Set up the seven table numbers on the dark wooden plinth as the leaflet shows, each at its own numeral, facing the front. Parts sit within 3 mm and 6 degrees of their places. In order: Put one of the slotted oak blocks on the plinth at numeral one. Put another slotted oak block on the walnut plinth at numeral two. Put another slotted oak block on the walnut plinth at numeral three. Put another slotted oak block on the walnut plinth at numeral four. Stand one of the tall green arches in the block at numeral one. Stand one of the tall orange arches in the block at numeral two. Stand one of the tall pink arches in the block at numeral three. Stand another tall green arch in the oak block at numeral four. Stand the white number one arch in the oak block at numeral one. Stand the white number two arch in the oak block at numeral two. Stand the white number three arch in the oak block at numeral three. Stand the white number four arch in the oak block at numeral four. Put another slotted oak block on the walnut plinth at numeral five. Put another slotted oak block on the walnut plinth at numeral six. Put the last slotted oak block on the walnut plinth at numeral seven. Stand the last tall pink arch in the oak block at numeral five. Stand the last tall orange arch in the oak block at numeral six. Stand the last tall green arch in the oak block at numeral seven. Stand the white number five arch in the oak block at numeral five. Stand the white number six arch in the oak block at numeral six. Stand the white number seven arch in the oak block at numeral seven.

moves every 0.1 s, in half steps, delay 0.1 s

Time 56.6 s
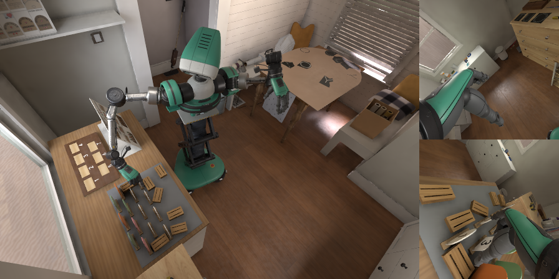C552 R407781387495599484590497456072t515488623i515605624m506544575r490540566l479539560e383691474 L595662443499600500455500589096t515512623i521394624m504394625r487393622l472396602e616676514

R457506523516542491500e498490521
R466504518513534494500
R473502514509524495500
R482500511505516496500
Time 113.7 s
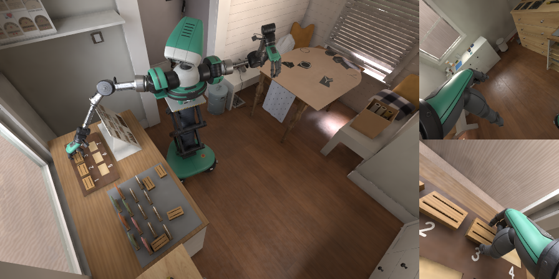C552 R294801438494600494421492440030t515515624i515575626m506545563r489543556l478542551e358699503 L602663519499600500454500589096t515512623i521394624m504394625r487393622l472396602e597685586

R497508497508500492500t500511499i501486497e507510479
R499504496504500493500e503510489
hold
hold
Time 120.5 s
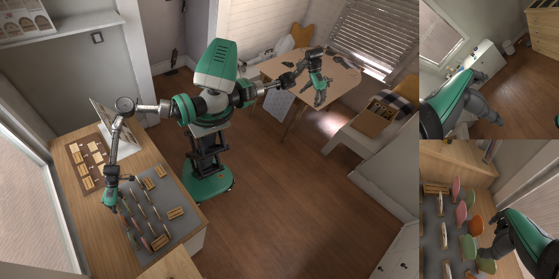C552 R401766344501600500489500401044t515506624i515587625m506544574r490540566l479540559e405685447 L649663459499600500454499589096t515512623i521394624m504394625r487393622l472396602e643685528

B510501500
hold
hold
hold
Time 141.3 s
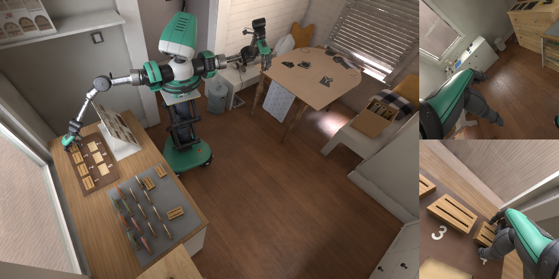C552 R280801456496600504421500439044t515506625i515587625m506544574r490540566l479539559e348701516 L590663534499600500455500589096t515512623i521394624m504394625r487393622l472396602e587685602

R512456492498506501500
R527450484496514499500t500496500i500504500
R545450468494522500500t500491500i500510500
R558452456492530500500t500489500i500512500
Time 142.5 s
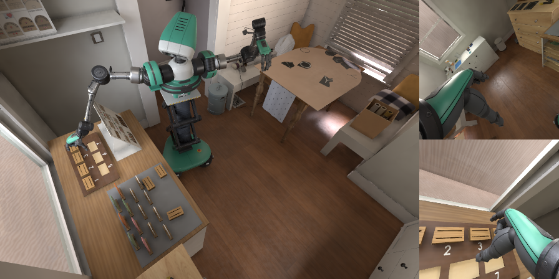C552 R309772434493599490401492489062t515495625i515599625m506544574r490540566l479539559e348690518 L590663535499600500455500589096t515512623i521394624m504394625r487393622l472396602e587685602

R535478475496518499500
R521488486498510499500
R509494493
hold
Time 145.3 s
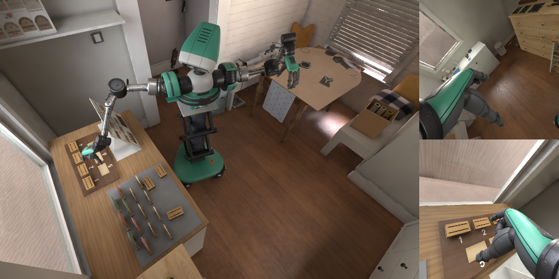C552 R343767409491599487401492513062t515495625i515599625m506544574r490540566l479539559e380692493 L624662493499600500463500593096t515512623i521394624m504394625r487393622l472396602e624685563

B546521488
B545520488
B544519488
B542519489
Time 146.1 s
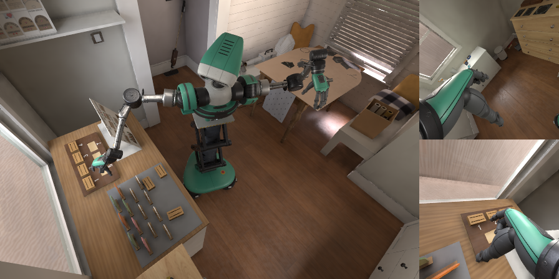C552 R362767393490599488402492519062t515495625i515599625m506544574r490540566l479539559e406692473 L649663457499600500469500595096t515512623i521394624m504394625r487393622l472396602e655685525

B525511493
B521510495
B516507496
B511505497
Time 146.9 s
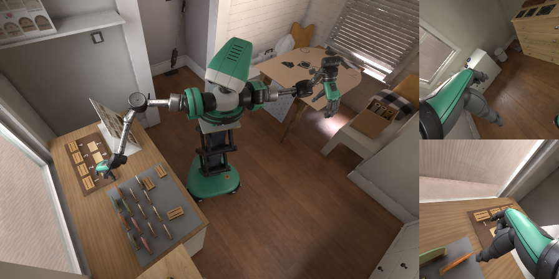C552 R370767386489599488403492522062t515495625i515599625m506544574r490540566l479539559e416692465 L658663442499600500472500596096t515512623i521394624m504394625r487393622l472396602e666685510

hold
hold
R511498490498506501500
R522498480496512502500
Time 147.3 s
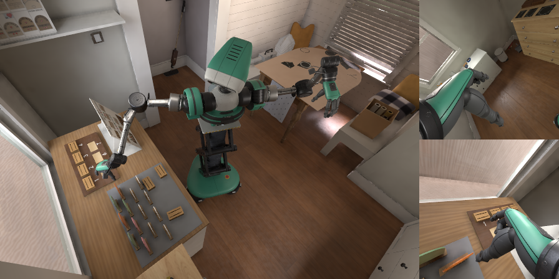C552 R370767386489599488403492523062t515495625i515599625m506544574r490540566l479539559e416692465 L658663442499600500472500596096t515512623i521394624m504394625r487393622l472396602e666685510

R533500468494520501500
R543500456492526502500
R552500448490528503500
R556500446490532503500
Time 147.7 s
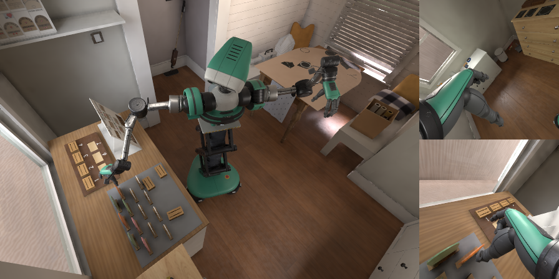C552 R376766379487598485407493536062t515495625i515599625m506544574r490540566l479539559e417696458 L657662443499600500472500596096t515512623i521394624m504394625r487393622l472396602e666685510

R558500445491532504500
R558500445491532504500
R556502446490532503500
R556506446488532504500
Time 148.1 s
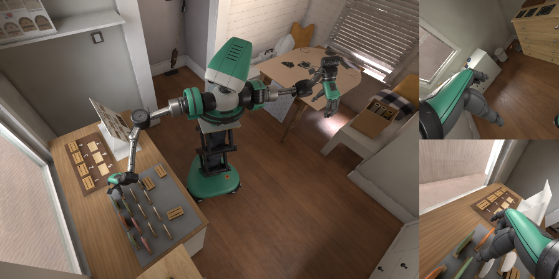C552 R390766365479596482420494560062t515495625i515599625m506544574r490540566l479539559e422704444 L657663442499600500472500596096t515512623i521394624m504394625r487393622l472396602e666685510

R558510445488532504500
R554516447490530503500
R540532463495522503500
R522548480496512502500
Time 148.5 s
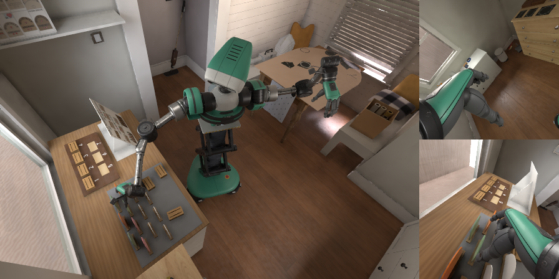C552 R401769354473594480436498577062t515495625i515599625m506544574r490540566l479539559e433712428 L657663442499600500472500596096t515512623i521394624m504394625r487393622l472396602e666685510

R508544494
R500528500498502501500
R498514501
hold
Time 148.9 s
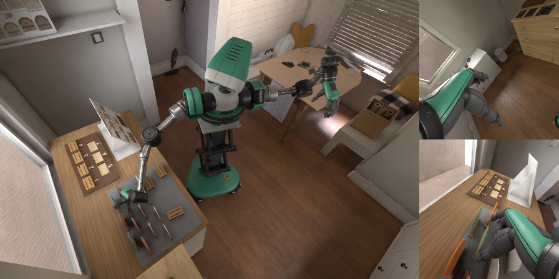C552 R403777352471594480440499580062t515495625i515599625m506544574r490540566l479539559e439716424 L657663442499600500472500596096t515512623i521394624m504394625r487393622l472396602e666685510

hold
R500500500
hold
hold
hold
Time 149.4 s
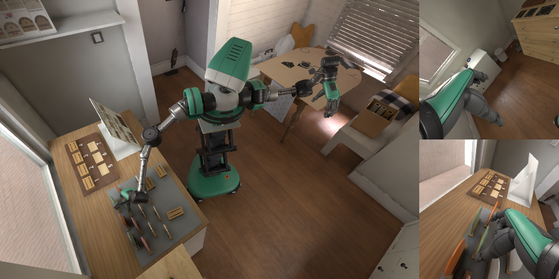C552 R403778352471594480439499580062t515495625i515599625m506544574r490540566l479539559e439717424 L657663442499600500472500596096t515512623i521394624m504394625r487393622l472396602e666685510

R499512498499498498500
R498526496498498496500
R499530498
R499528498
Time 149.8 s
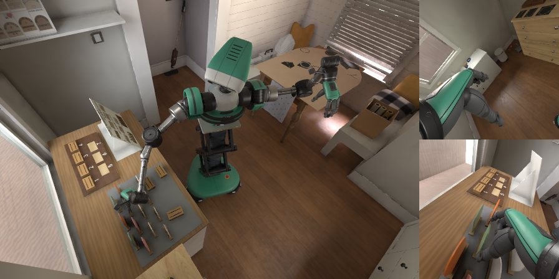C552 R403781352473594479439500579062t515495625i515599625m506544574r490540566l479539559e440718423 L657663442499600500472500596096t515512623i521394624m504394625r487393622l472396602e666685510

R498520501
R500510500498500501500
R500504500
hold
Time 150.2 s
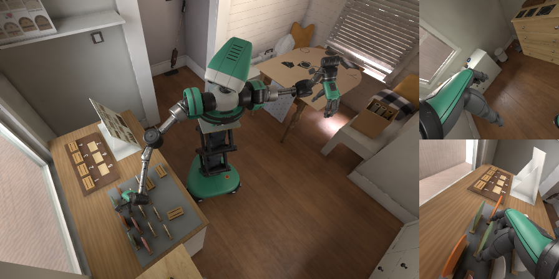C552 R403785351473594478439501579062t515495625i515599625m506544574r490540566l479539559e441719423 L657663442499600500472500596096t515512623i521394624m504394625r487393622l472396602e666685510

hold
Rt500502500i500496500
Rt500508500i500491500
Rt500502500i500498500
Rt500506501i500494501m500500498r500500498l500501499
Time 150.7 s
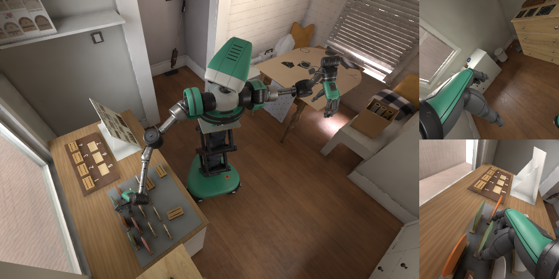C552 R403785351473594478439501579054t515499625i515593625m506544574r490540566l479539559e441719423 L657663442499600500472500596096t515512623i521394624m504394625r487393622l472396602e666685510

Rt500502500i500496500m499500500r499500500l501500500
Ri500496500m500500501
Rt500498499i500502499m500500501r500500501l500500501
Rt500501500i500498500m500500499
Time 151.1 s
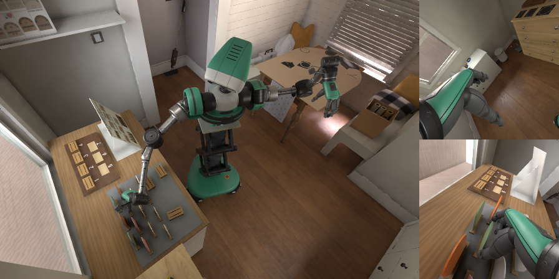C552 R402785351473594478439501579051t515501625i515591625m506543574r490540566l479539559e441719423 L657663442499600500472500596096t515512623i521394624m504394625r487393622l472396602e666685510

Rt500505500i500493500m500500497r500500497l500500498
Rt500506501m500500497l501500497
Rt500506500i500494500m500500497r500500497
Rt500507500i500494500m500500497r500500497l501501497
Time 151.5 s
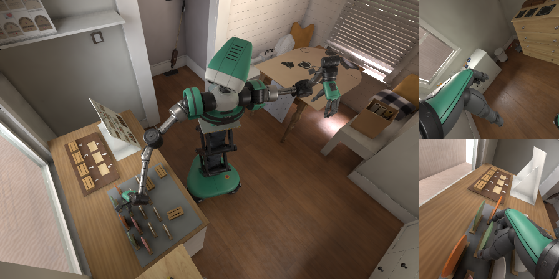C552 R402785351473594478439501579050t515501625i515589625m506544572r490540563l479539557e441719423 L657663442499600500472500596096t515512623i521394624m504394625r487393622l472396602e666685510

Rm500500497
R500496500m500500497r500501498
R500482500t501506501i501493501m500500497r500501498l500501498e494486501
R500464500
R500448500
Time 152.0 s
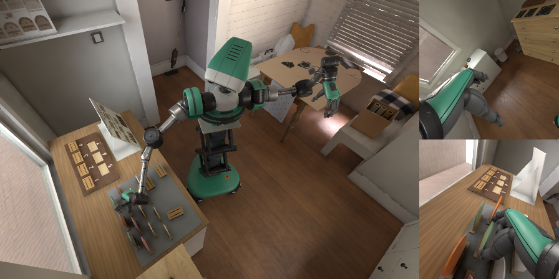C552 R403784351473594478439501579049t515502624i515589625m506544567r490541560l479540555e441718423 L657663442499600500472500596096t515512623i521394624m504394625r487393622l472396602e666685510

R500434500
R496416502
R490404503
R471406510502496504500
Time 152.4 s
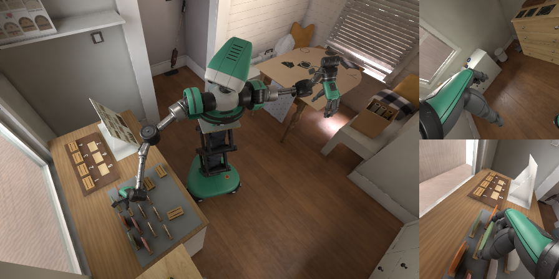C552 R402770352473594478439501579050t515502625i515589626m506544566r490541559l479541553e437713425 L657663442499600500472500596096t515512623i521394624m504394625r487393622l472396602e666685510

R453416517501494506500
R441436520501492506500
R439454521501492506500
R453472517503494505500
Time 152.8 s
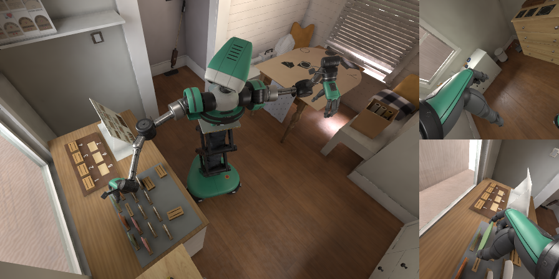C552 R393752355471593477436498576050t515502625i515589626m506544566r490541559l479541553e431707430 L658663442499600500472500596096t515512623i521394624m504394625r487393622l472396602e666685510

R468482511503496505500
R484492503
hold
R500500500498500501500
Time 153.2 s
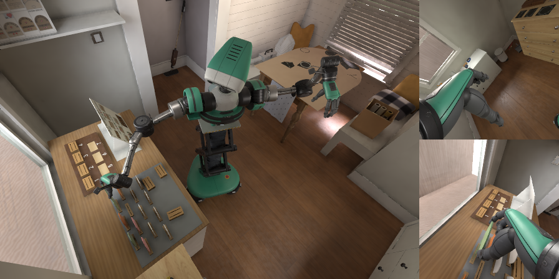C552 R385747358469592478433495574050t515502625i515589626m506544566r490541559l479541553e429705433 L657663442499600500472500596096t515512623i521394624m504394625r487393622l472396602e666685510

hold
hold
B500499499
B499493493
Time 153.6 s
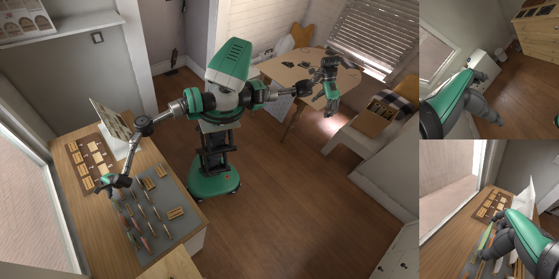C552 R385747357468592477433495574050t515502625i515589626m506544566r490541559l479541553e428705433 L657663442499600500472500596096t515512623i521394624m504394625r487393622l472396602e666685510

B497483481
B495472470
B493466463
B493464461
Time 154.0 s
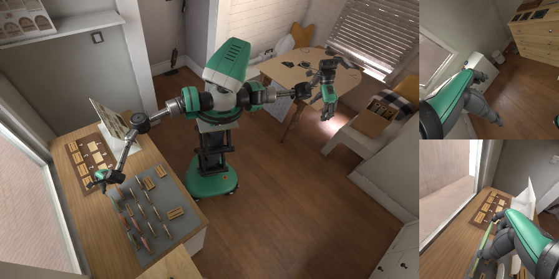C552 R373746365466592479437495578050t515502625i515589626m506544566r490541559l479541553e418705438 L650663435498600500477500597096t515512623i521394624m504394625r487393622l472396602e659685502

B494468465
B495477475
B497489487
hold
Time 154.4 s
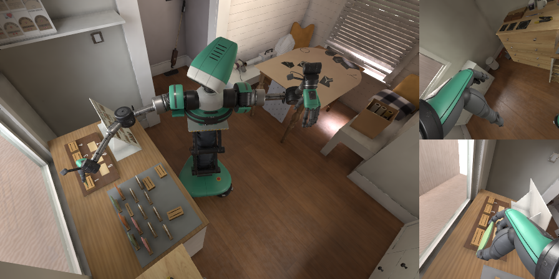C552 R343749382466592482445496584050t515502625i515589626m506544566r490541559l479541553e399705450 L625662424500600500487500599096t515512623i521394624m504394625r487393622l472396602e646685489

hold
hold
hold
R493504500
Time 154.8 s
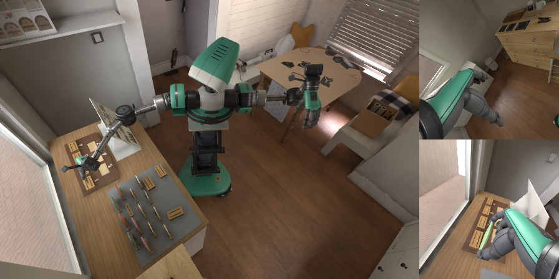C552 R345747383465592483446495584050t515502625i515589626m506544566r490541559l479541553e398705451 L627663423499600500487500599096t515512623i521394624m504394625r487393622l472396602e645685488

hold
hold
hold
hold
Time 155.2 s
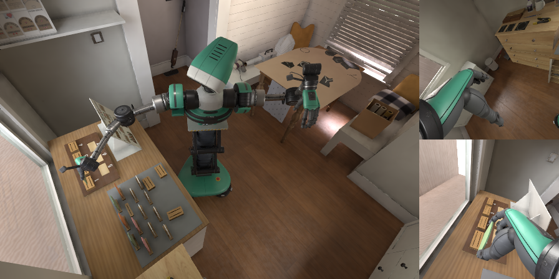C552 R343748383465592483446495584050t515502625i515589626m506544566r490541559l479541553e398705451 L625662423499600500487500599096t515512623i521394624m504394625r487393622l472396602e645685488

R491512504
R478530511501498502500
R467548519502494503500
R459560525502494506500
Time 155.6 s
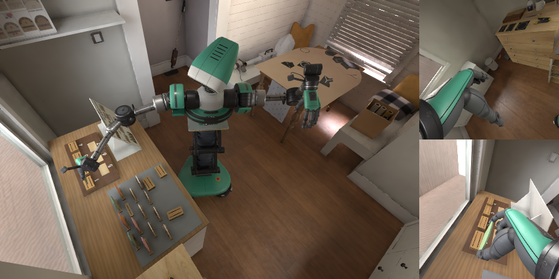C552 R342750384465592483445495584050t515502625i515589626m506544566r490541559l479541553e398706451 L626663423499600500487500599096t515512623i521394624m504394625r487393622l472396602e645685488

R454570525502494506500
R454574525501492504500
R462570522501494504500
R471560518501496504500
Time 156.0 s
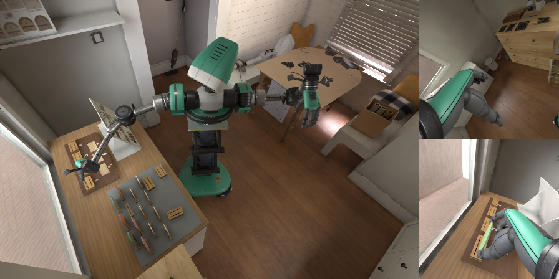C552 R332765389462591482441491580050t515502625i515589626m506544566r490541559l479541553e397709454 L626663423499600500487500599096t515512623i521394624m504394625r487393622l472396602e645685489

R486544508
R497528502t499507500i500494500r500501499
R502512499
hold
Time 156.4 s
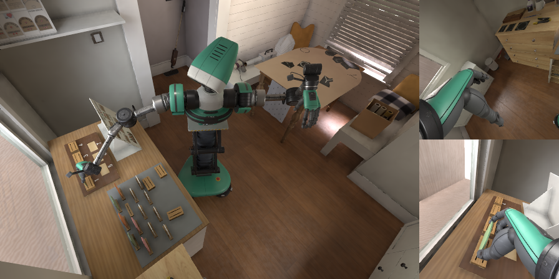C552 R328776391460590482440490579049t515502625i515589626m506544566r490541559l479541553e398712453 L626663423499600500487500599096t515512623i521394624m504394625r487393622l472396602e645685489

R500500500
hold
hold
hold
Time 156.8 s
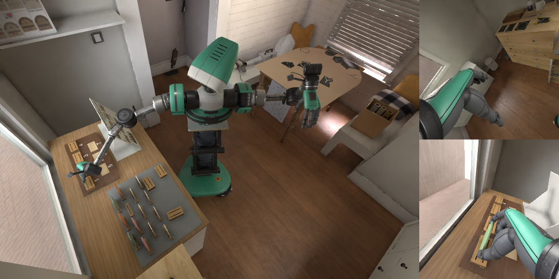C552 R328776391460590482440490579049t514502624i515589625m506544566r490542559l479541553e398712453 L626663423499600500487500599096t515512623i521394624m504394625r487393622l472396602e645685488

hold
hold
hold
R501498502t501506500
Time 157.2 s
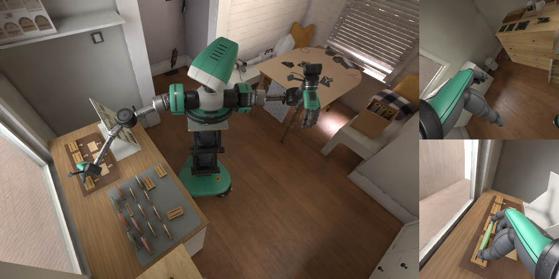C552 R328776391460590482440490579049t514502624i515589625m506544566r490542559l479541553e398712453 L626663423499600500487500599096t515512623i521394624m504394625r487393622l472396602e645685488

hold
R500498500
hold
hold
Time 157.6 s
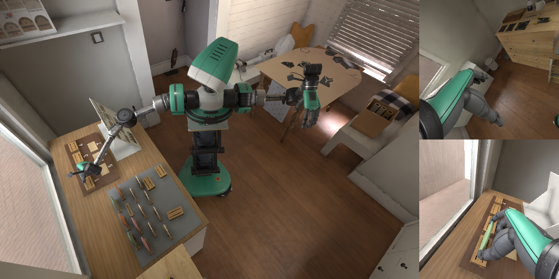C552 R328776391460590482440490579049t515502624i515589625m506544566r490542559l479541553e398712453 L626663423499600500487500599096t515512623i521394624m504394625r487393622l472396602e645685488

hold
R498502504
R496504505498502501500
R498506504
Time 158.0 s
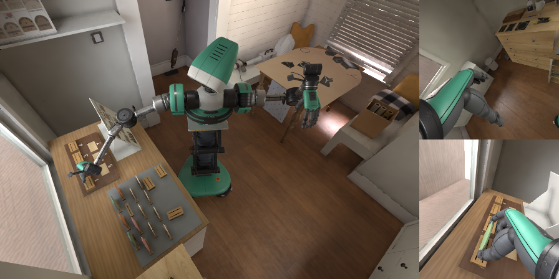C552 R328776391460590482440490579049t515502624i515589625m506544566r490542559l479541553e398712453 L626663423499600500487500599096t515512623i521394624m504394625r487393622l472396602e645685488

R500506500
R500506500
R500504500
R502504499
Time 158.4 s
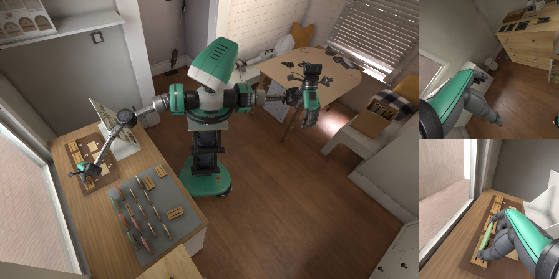C552 R328778392460590482441490580049t515502624i515589625m506544566r490542559l479541553e399713453 L626663423499600500487500599096t515512623i521394624m504394625r487393622l472396602e645685488

R502506496
R504504495
R505500494
R504498492
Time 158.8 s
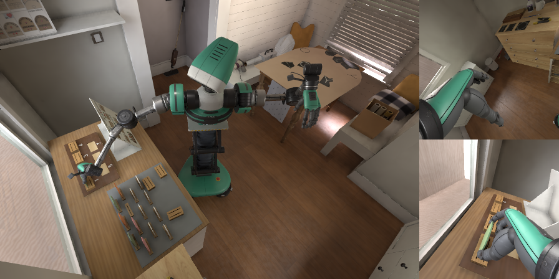C552 R328779391460590482441490580049t515502624i515589625m506544566r490542559l479541553e399714452 L626663423499600500487500599096t515512623i521394624m504394625r487393622l472396602e645685488

R504500492
R503500493498500497500
R499500496498498494500
R493500500497498490500
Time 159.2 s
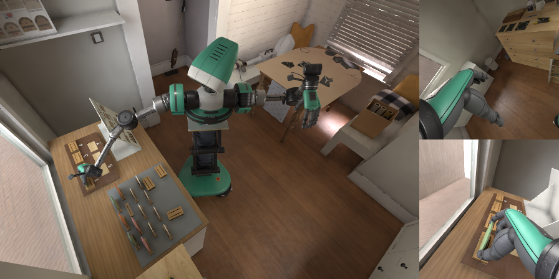C552 R329779389461590481441491580049t515502624i515589625m506544566r490542559l479541553e400714450 L626663423499600500487500599096t515512623i521394624m504394625r487393622l472396602e645685488

R490502503496500488500
R490502503496500488500
R490502503498500487500
R492502503499500491500
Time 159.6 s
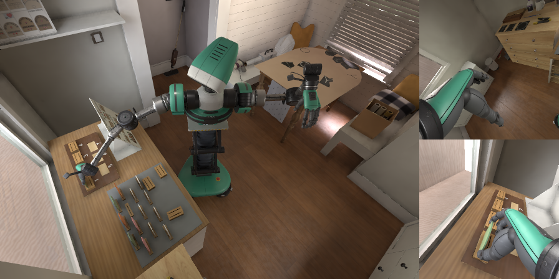C552 R327780390469593479440498580049t515502624i515589625m506544566r490542559l479541553e400714450 L626663423499600500487500599096t515512623i521394624m504394625r487393622l472396602e645685488

R496502501
R498500501
hold
hold
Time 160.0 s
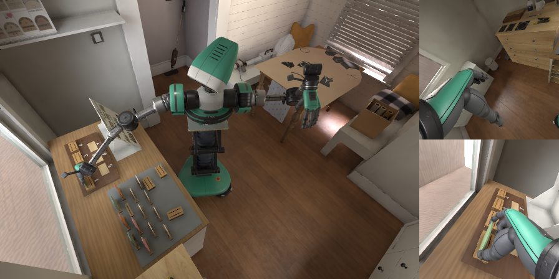C552 R326780390472593478439500580049t515502624i515589625m506544566r490542559l479541553e401714449 L626663423499600500487500599096t515512623i521394624m504394625r487393622l472396602e645685488

R500500500
R500504500
R500508500
R501508502
R501508502
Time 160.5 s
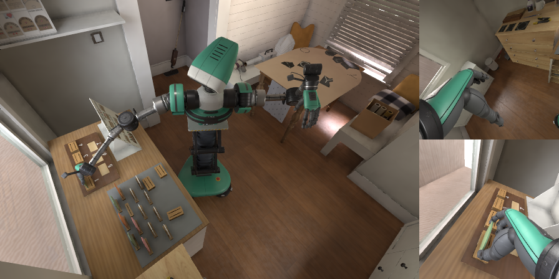C552 R326781390472593478440500580049t515502624i515589625m506544566r490542559l479541553e401715449 L626663423499600500487500599096t515512623i521394624m504394625r487393622l472396602e645685488

hold
R500502500
hold
Rt501505501i500496500
Rt500502500i500499500
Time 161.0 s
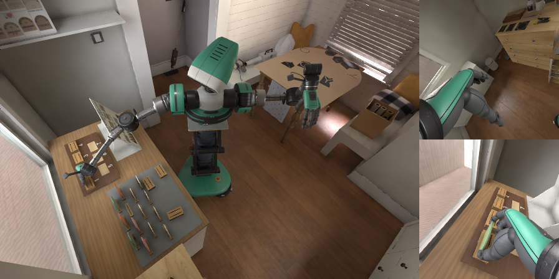C552 R326782390472593478439500580050t515502624i515589625m506544566r490542559l479541553e401715448 L626663423499600500487500599096t515512623i521394624m504394625r487393622l472396602e645685488

Rt500499500i500501500
Ri500501500
Rt500498500i500502500
Rt500497500i500502500
Rt500494500i500506500m500500501r500500501l500500501
Rt500494500i500508500m500500504r500500503
Rt500496500m500500506r500500504l500499502
Rt500499500m500500506
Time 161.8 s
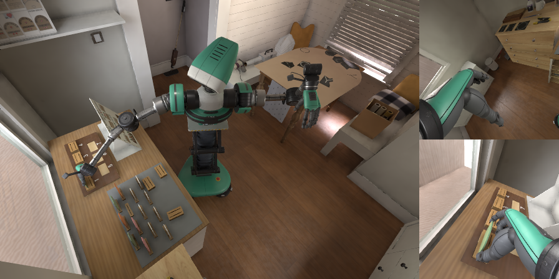C552 R326782390472593478440500580060t515495624i515597625m506544568r490541560l478541554e401715448 L626663423499600500487500599096t515512623i521394624m504394625r487393622l472396602e645685488

Rl500500502
Rm500500502r499500502l500500502
hold
Rr500500502l500500502
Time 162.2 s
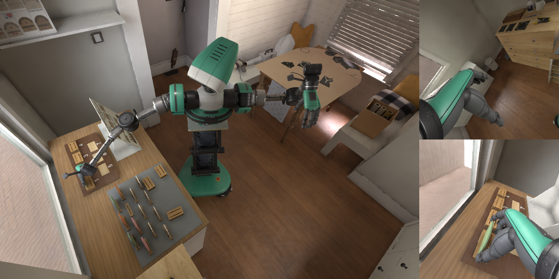C552 R326782390472593478440500580063t515494624i515600625m506543574r490542563l478540556e401715448 L626663423499600500487500599096t515512623i521394624m504394625r487393622l472396602e645685488

hold
Rr500499501
Rr500499501l500500501
R500496500
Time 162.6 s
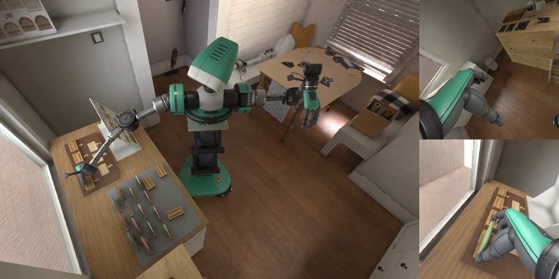C552 R326782390472593478440500580062t515494624i515600625m506543574r490541565l478540558e401715448 L626663423499600500487500599096t515512623i521394624m504394625r487393622l472396602e645685488

R500482500
R501464502l501499501
R505452514500502500500
R509448530499504498500
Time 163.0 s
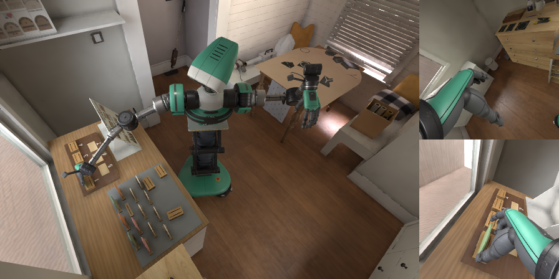C552 R326780390472593478440500580062t515494624i515600625m506543574r490540566l478540559e400714450 L626663423499600500487500599096t515512623i521394624m504394625r487393622l472396602e645685488

R516454550499508498500
R520460562502510499500
R518472553502508499500
R513484535502506499500
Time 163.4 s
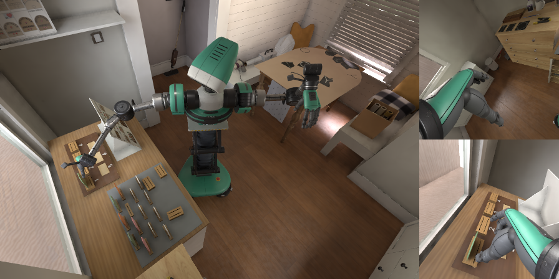C552 R330768400471593479444501583063t515494624i515600625m506543574r490540566l479539560e394705463 L626663423499600500487500599096t515512623i521394624m504394625r487393622l472396602e645685488

R507494517
hold
hold
hold
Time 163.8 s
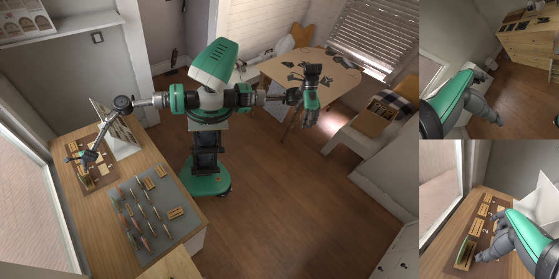C552 R332766404470594481446500584063t515494624i515600625m506543574r490540566l479539560e392701467 L626663423499600500487500599096t515512623i521394624m504394625r487393622l472396602e645685488

hold
B505507506
B513519516
B521531526
